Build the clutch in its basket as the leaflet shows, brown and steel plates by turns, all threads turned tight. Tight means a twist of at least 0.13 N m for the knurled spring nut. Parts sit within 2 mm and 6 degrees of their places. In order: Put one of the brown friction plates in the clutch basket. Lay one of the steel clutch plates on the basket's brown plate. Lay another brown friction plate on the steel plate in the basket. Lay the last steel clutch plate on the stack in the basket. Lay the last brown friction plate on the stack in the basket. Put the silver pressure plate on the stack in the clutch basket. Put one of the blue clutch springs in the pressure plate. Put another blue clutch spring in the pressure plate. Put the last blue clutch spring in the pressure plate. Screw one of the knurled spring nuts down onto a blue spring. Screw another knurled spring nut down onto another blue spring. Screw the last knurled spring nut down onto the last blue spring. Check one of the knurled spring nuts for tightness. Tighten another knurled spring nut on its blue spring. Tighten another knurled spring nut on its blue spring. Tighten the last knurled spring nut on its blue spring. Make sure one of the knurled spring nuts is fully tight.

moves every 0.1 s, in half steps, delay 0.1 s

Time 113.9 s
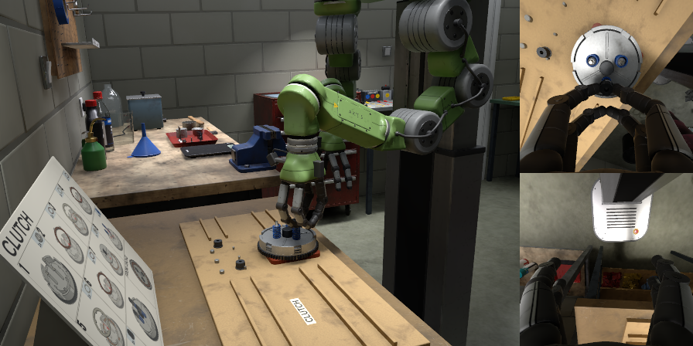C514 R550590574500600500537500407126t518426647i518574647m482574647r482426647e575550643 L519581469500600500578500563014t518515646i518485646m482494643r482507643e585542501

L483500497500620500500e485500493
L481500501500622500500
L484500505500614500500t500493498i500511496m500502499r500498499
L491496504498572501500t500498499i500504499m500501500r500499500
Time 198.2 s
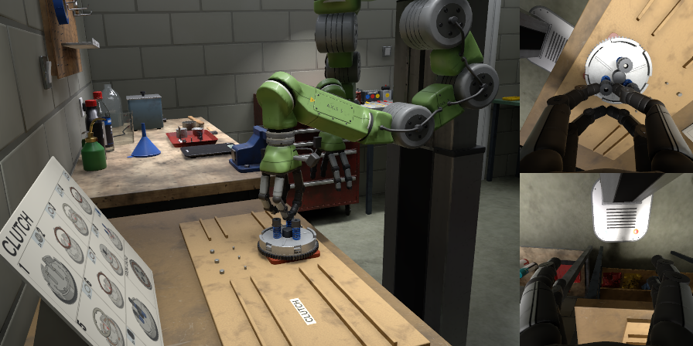C514 R550590574500600500537500407126t518426647i518574647m482574647r482426647e575550643 L510580485500600500432500427014t519514647i518484646m482494643r482507644e582539503

L518500504500614500500e515504504
L520500503500614500500e515502504
L519500499500612500500e512508503
L518500494500612500500
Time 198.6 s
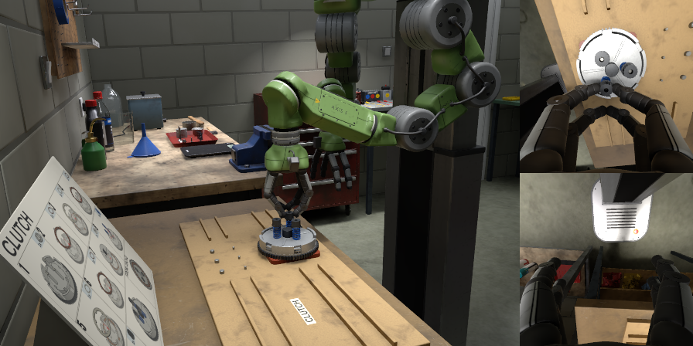C514 R550590574500600500537500407126t518426647i518574647m482574647r482426647e575550643 L513580487500600500400500499014t519514647i518484646m482494643r482507644e585541504

L517500490500606500500t500493497i500511496m500504498r500496498
L511498492500566500500t500497499i500504499m500501499r500499499
L505496496500516500500t500501500i500499500m500499500r500501500
L494498502500456500500i500498500m500499500r500501500
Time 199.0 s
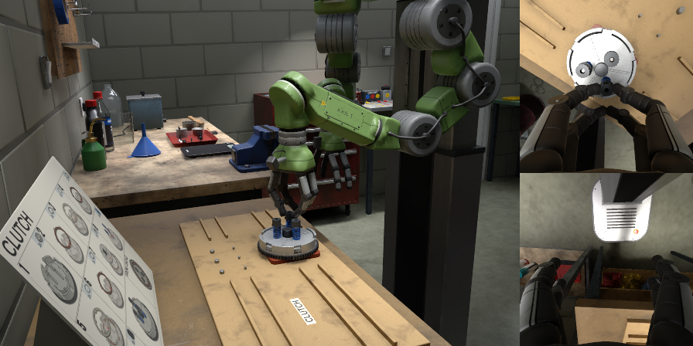C514 R550590574500600500537500407126t518426647i518574647m482574647r482426647e575551643 L516580486500600500422500562014t519515647i518485646m482494643r482507644e586543504

L489498505500412500500t500501499i500497500m500498500r500502500
L486500505500392500500t500501499i500497500m500497500r500503500
L484500502500388500500t500504500i500496500m500493501r500507501
L483500497500386500500i500498500m500491502r500508502
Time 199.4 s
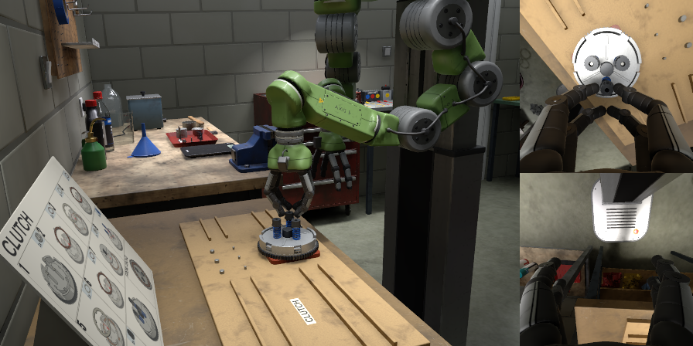C514 R550590574500600500537500407126t518426647i518574647m482574647r482426647e575551643 L514580486500600500402500518019t519517646i518482646m482492643r482509644e585540504

L484498495500386500500t499497500i500503500m500497503r500502502e485486496
L487498492500388500500i500505500r500499502e484496495
L487500489500388500500t500495500e486500495
L491500487500386500500t500495500i500505500r500498500e488498494
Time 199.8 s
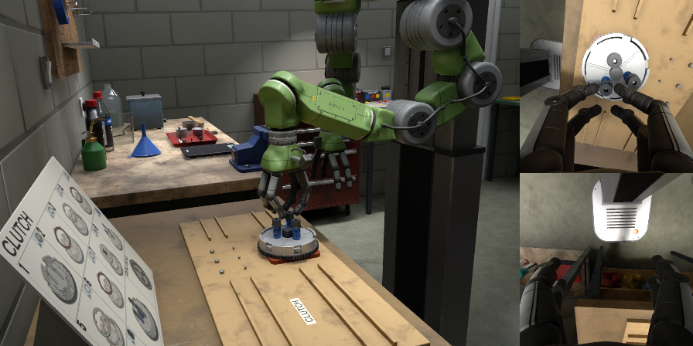C514 R550590574500600500537500407126t518426647i518574647m482574647r482426647e575551643 L511580486500600500419500441018t518517647i518482647m482486646r482514646e583537503

L492500486500394500500t500498499i500504499m500503499r500497499e492496496
L496500491500434500500t500495498i500509497m500508497r500493497
L500502497500484500500t500492496i500514494m500512495r500489495
L505502506500542500500
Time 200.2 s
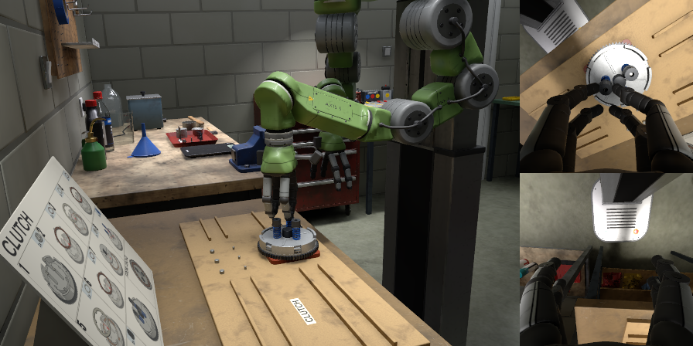C514 R550590574500600500537500407126t518426647i518574647m482574647r482426647e575551643 L509580483500600500474500403016t518515646i518483647m482490646r482511646e581536502

L507500512501588502500t500491497i500515495m500508497r500492497
L509500513501610502500i500514495
L514500512500614500500
L517500510498612501500e514510505
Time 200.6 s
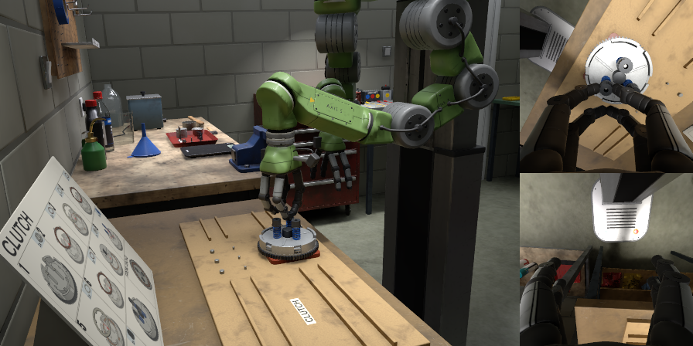C514 R550590574500600500537500407126t518426647i518574647m482574647r482426647e575551643 L510580485500600501431500427014t518514646i518484647m482494644r482507644e582539503

L518500507500612500500e516504505
L518500501500614500500e515500504
L519500499500614500500
L519500496500614500500
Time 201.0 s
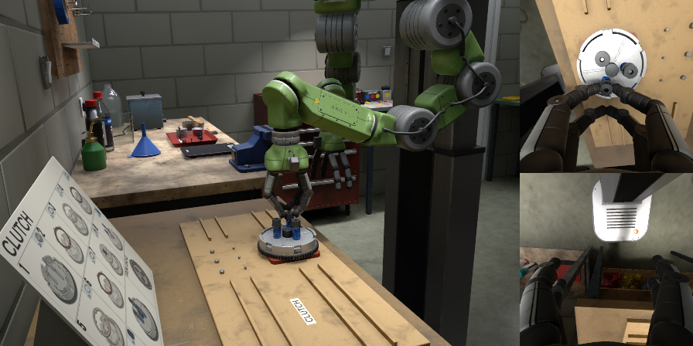C514 R550590574500600500537500407126t518426647i518574647m482574647r482426647e575550643 L513580487500600500400500499014t518515647i518485646m482494644r482506644e584540504

L517500493500604500500t500493497i500510496m500505498r500495498
L510500493500566500500t500497499i500503499m500502499r500498499
L505498496t500501500i500499500m500499500r500501500
Lt500501500i500498500m500499500r500501500
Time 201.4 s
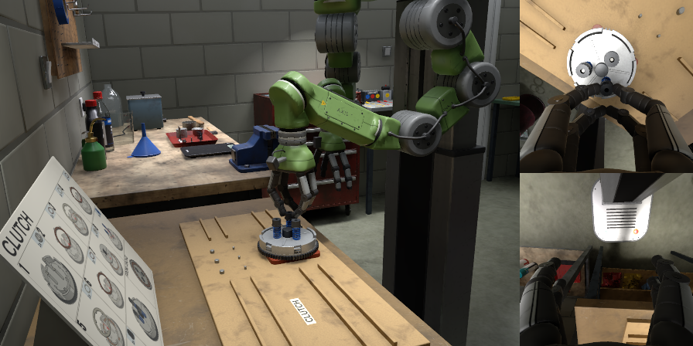C514 R550590574500600500537500407126t518426647i518574647m482574647r482426647e575550643 L516580486500600500422500562015t518515647i518485646m482494644r482507644e586544504

L502498499t500502500i500498500m500498500r500502500
L502498499500498500500t500502500i500497500m500498500r500502500
Lt500504499i500495500m500493500r500507500
Li500497500m500490501r500509501
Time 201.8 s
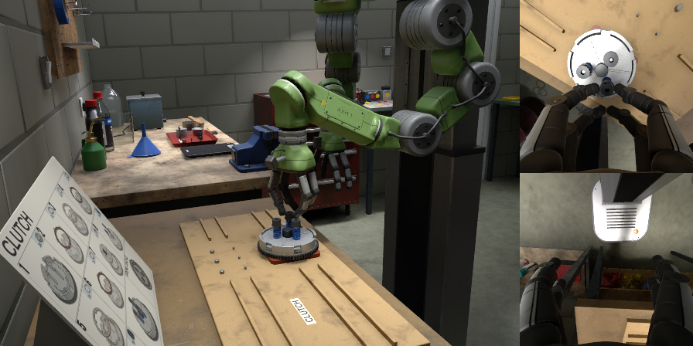C514 R550590574500600500537500407126t518426647i518574647m482574647r482426647e575550643 L516580485500600500422500563021t518518647i518482647m482492644r482509644e586543504

Lt500502500i500499500m500490502r500509502
L498500501500492500500t500500501m500493502r500506502
L494500505500454500500t500499500m500496501r500504501
L488500507500414500500r500502501
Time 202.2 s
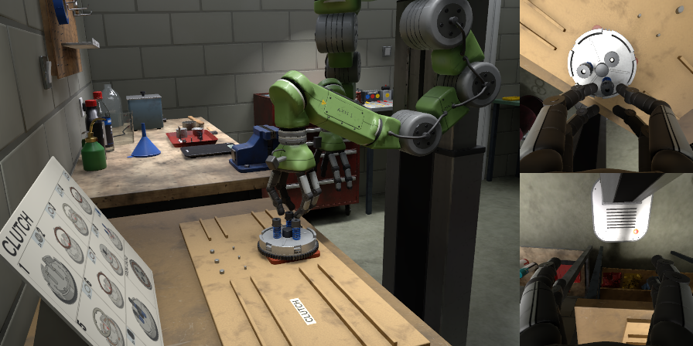C514 R550590574500600500537500407126t518426647i518574647m482574647r482426647e575550643 L516580486500600500419500559025t518521647i518480647m482482646r482518646e586543504

L486500505500392500500
L484500502500388500500
L484500499500388500500
L484500495500388500500t500498500i500503500m500502500r500497500e485490496
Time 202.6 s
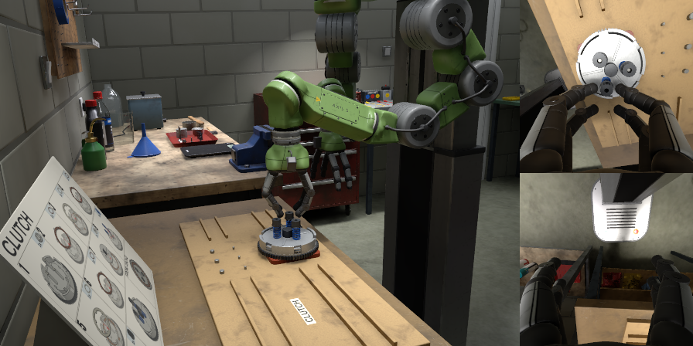C514 R550590574500600500537500407126t518426647i518574647m482574647r482426647e575550643 L513580486500600500401500488024t518520646i518480647m482480646r482520647e585539504

L486498491500386500500t500496500i500505500m500504500r500495500e485496496
L487498489500386500500t500496500i500505500r500495500e486498495
L491498487500386500500t500496500i500505500m500504500r500495500e489500495
L494500485500396500500t500496500i500500499m500504500r500496500e492498496
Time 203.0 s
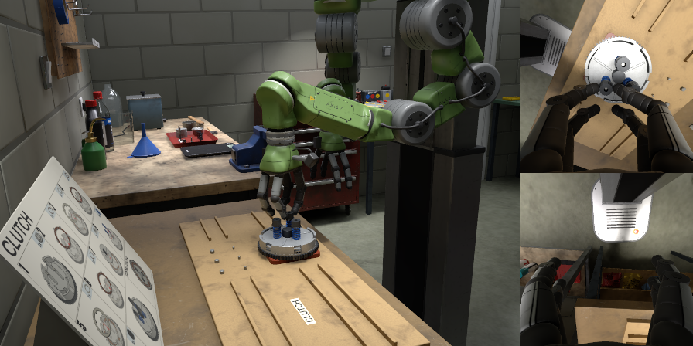C514 R550590574500600500537500407126t518426647i518574647m482574647r482426647e575550643 L510580485501600500440500420017t518516646i518483647m482484646r482516647e582537503

L497500490498434501500t500499500i500503499m500501500r500498499
L499502498498484501500t500496498i500509497m500505498r500494497
L503502508500544500500t500494497i500515495m500509496r500490495
L507500512500588500500t500496498i500509497m500505498r500495498
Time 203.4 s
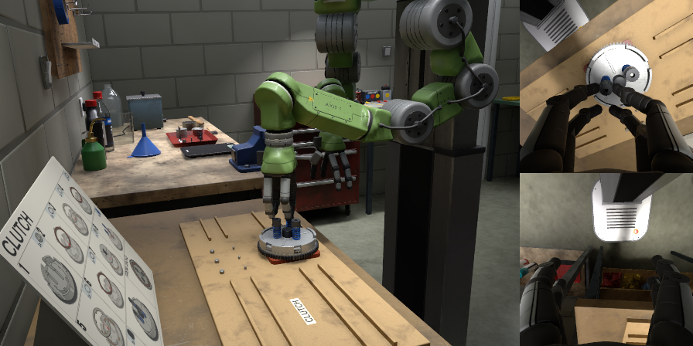C514 R550590574500600500537500407126t518426647i518574647m482574647r482426647e575550643 L509580483500600500471500404015t518515646i518484647m482488645r482511645e581536502

L509500513500608500500t500498499i500507498m500501500r500499500
L513500511500612500500t500497499e511512505
L516500508500614500500t500496498i500508497m500500499r500499500e514508505
L516500505500614500500t500495498i500510496m500502499r500498499e515506504
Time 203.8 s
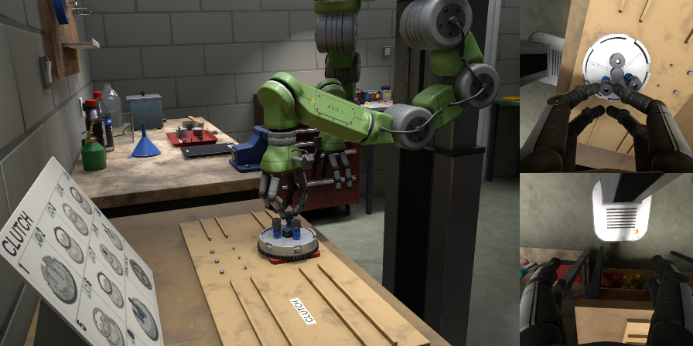C514 R550590574500600500537500407126t518426647i518574647m482574647r482426647e575550643 L511580486500600500413500450015t519515646i518484647m482491644r482507644e582539503

L518500501502614499500t500494498i500512496m500503499r500497499e515504504
L519500499502614499500t500493497i500512495m500504498r500496498
L516500495500612500500t500492497i500513495m500505498r500495498
L514500492500604500500t500493498i500510497m500503499r500497499
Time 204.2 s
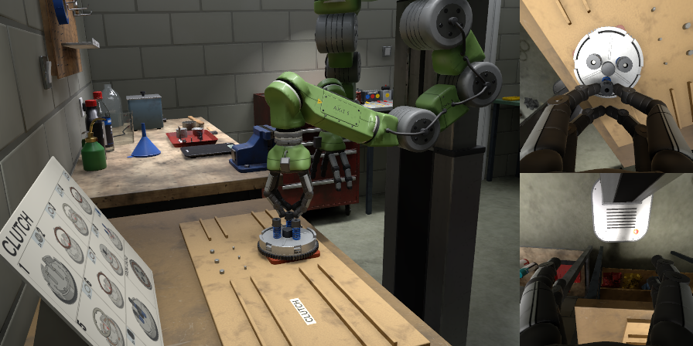C514 R550590574500600500537500407126t518426647i518574647m482574647r482426647e575551643 L514580486500600500404500529014t519515646i518485646m482492643r482506643e585541504

L511498495500566500500t500498500i500503499m500501500r500499500
L503496498500516500500t500501500i500499500m500499500r500501500
L495498504500458500500t500501500i500498500m500498500r500502500
L489500505500414500500t500502499i500498500m500497500r500503500
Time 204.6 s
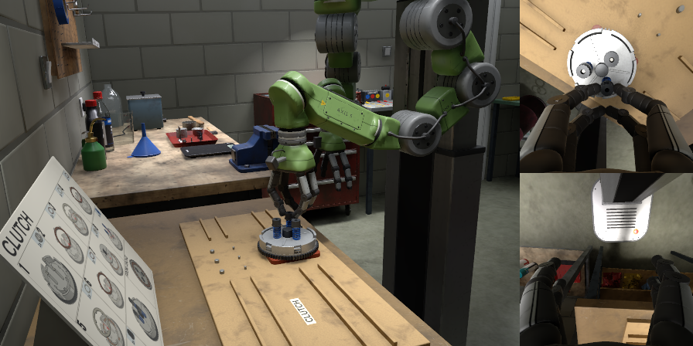C514 R550590574500600500537500407126t518426647i518574647m482574647r482426647e575551643 L516580486500600500419500559017t519517647i518484647m482492644r482506644e586543504

L486500505500392500500t500502500i500498500m500497500r500503500
L484498502500386500500t500503500i500498500m500497500r500503500
L483498497500386500500t500502500i500498500m500495501r500507501
L484500495500388500500t500498500i500503500m500497503r500503503e488488497
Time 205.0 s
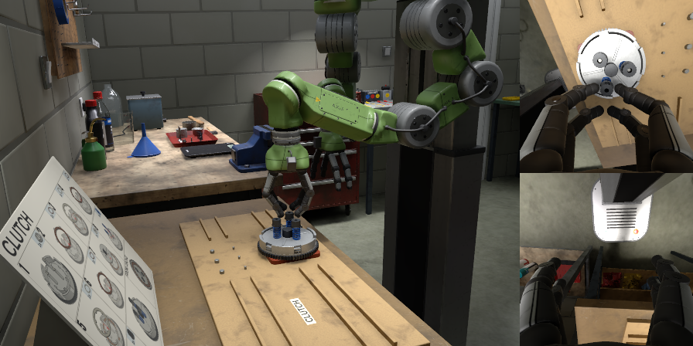C514 R550590574500600500537500407126t518426647i518574647m482574647r482426647e575551643 L513580486500600500401500487022t519519646i518481647m482489644r482510644e585539504

L485500493500388500500t500496500i500505500m500499503e488498497
L487500489498386501500e488500497
L489498485498386501500t500496501i500501500m500502501e489498495
L492500486500394500500t500496500i500500499m500502500e492496496
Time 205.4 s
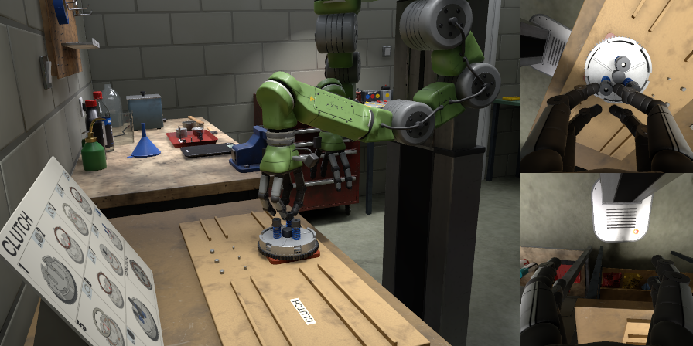C514 R550590574500600500537500407126t518426647i518574647m482574647r482426647e575551643 L510580485500600500441500420017t519516646i518483647m482486647r482513647e582537503

L496500491500434500500t500498499i500507498m500504498r500496498e495498496
L500502497500484500500t500495497i500512495m500509496r500491496
L505502506500544500500t500494497i500515495m500510496r500489496
L508500511500588500500t500495498i500512496m500506498r500493498
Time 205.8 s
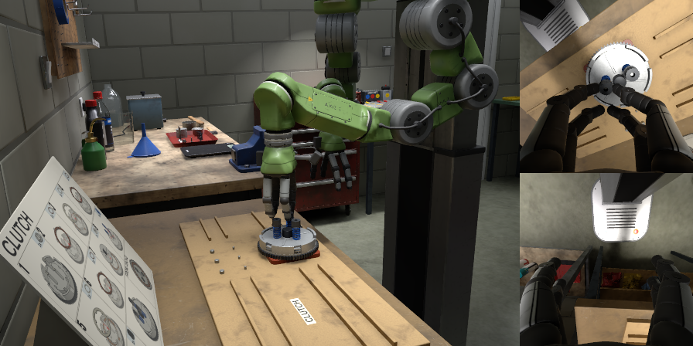C514 R550590574500600500537500407126t518426647i518574647m482574647r482426647e575551643 L509580483500600500471500404015t519515646i518483647m482492644r482507644e581536502

L512500513501610502500t500494498i500512496m500505498r500495498
L515500511501614502500t500495498i500511497m500503499r500497499e512512503
L516500508500614500500t500493497i500512496m500505498r500495498e514508505
L518500504500612500500i500513495m500506497r500494497e514504505
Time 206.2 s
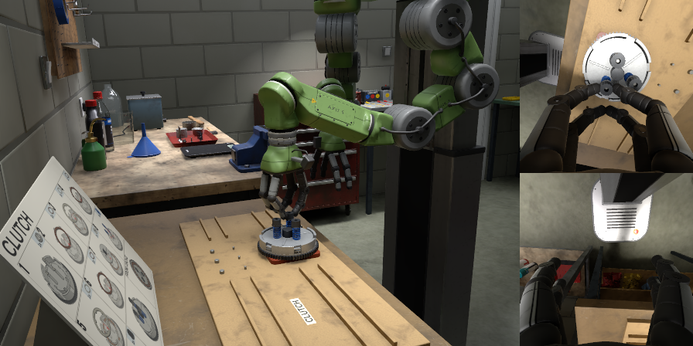C514 R550590574500600500537500407126t518426647i518574647m482574647r482426647e575551643 L511580486500600500413500451015t519515646i518484647m482493644r482506644e582540503

L518500501500612500500t500492497i500514495m500507497e515504504
L518500497500612500500
L518500494500614500500i500513495r500494497
L516500491500606500500t500494498i500510497m500505498r500495498
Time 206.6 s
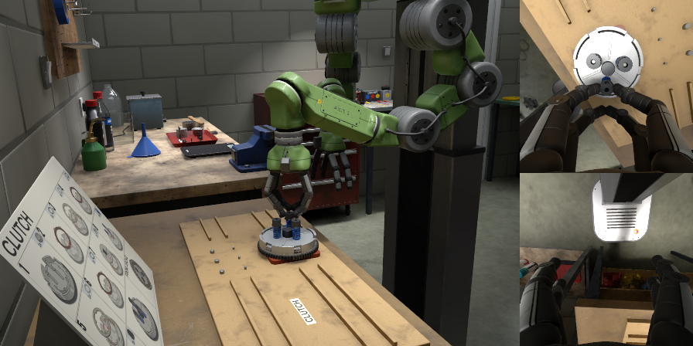C514 R550590574500600500537500407126t518426647i518574647m482574647r482426647e575551643 L514580487500600500404500528014t519515646i518485646m482493644r482505644e585541504

L510498493500566500500t500498499i500503499m500502499r500498499
Lt500501500i500499500m500499500r500501500
Lt500501500i500498500m500499500r500501500
L500498500t500501500i500498500m500498500r500502500
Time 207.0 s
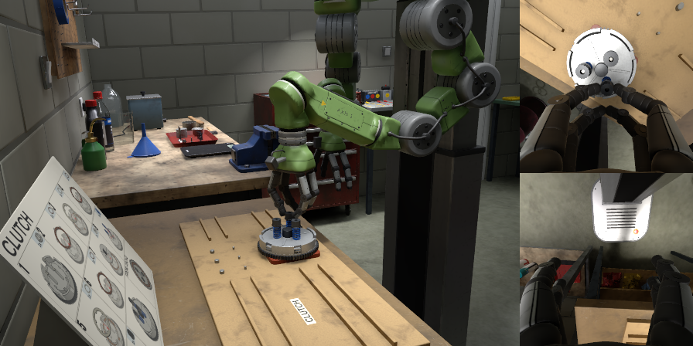C514 R550590574500600500537500407126t518426647i518574647m482574647r482426647e575551643 L516580486500600500422500563017t519517647i518484647m482492644r482507644e586543504

Lt500502500i500497500m500497500r500503500
Lt500504500i500496500m500496500r500504500
Lt500503500i500497500m500493501r500507501
Lt500501500m500492502r500509502
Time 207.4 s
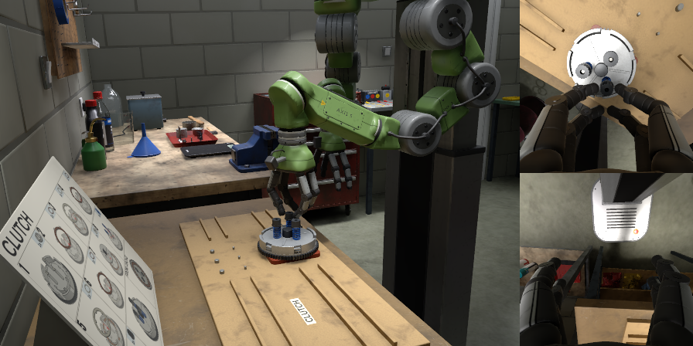C514 R550590574500600500537500407126t518426647i518574647m482574647r482426647e575551643 L516580486500600500422500563023t519520647i518481647m482489644r482510644e586543504

L500500500500492500500m500493502r500508502
L495500504500456500500m500495501r500506501
L489500505500414500500r500504501
L485500503500392500500m500498500
